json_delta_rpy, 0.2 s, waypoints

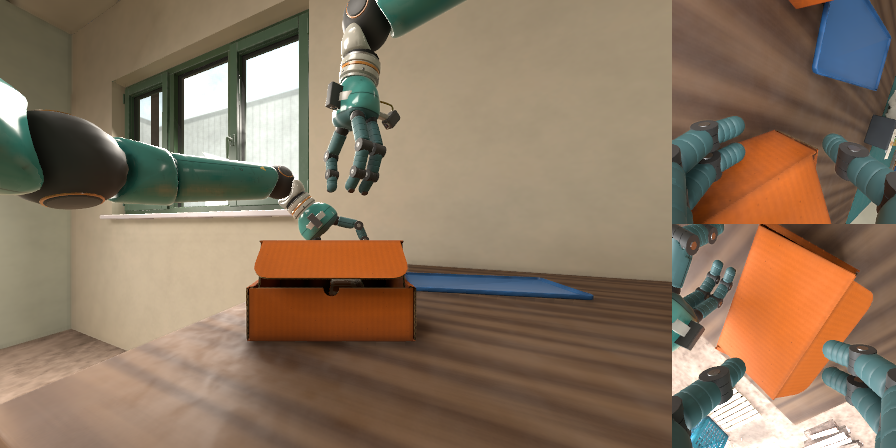R 531 -12 224, 8 14 -99, -86 -49 -14, 59, tips 0 -39 146, 12 38 147, -12 38 146. L 670 -39 84, 1 -71 -71, -1 -71 71, 60, tips 0 39 146, 12 -38 146, -12 -38 147. Base. Head 0 0. Camera 182 0 159, 100 0 0, 0 -100 0

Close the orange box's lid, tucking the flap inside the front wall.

{"right": {"position": {"x": -2.1, "y": 22.7, "z": -2.0}, "rotation": {"roll": -1.1, "pitch": 1.4, "yaw": -7.5}, "thumb": {"thumb_x": 0.0, "thumb_y": -0.6, "thumb_z": 0.0}, "index": {"index_x": 0.0, "index_y": 0.3, "index_z": 0.0}}, "left": {"position": {"x": 0.6, "y": 0.0, "z": 0.1}, "rotation": {"roll": -0.1, "pitch": -0.1, "yaw": 0.1}, "grip": 0.47, "thumb": {"thumb_x": 0.0, "thumb_y": -0.3, "thumb_z": 0.0}, "index": {"index_x": 0.0, "index_y": -0.2, "index_z": -0.1}, "middle": {"middle_x": 0.0, "middle_y": 0.4, "middle_z": 0.0}}, "base": {"forward": 0.1, "left": 0.0, "turn_left": 0.0}}
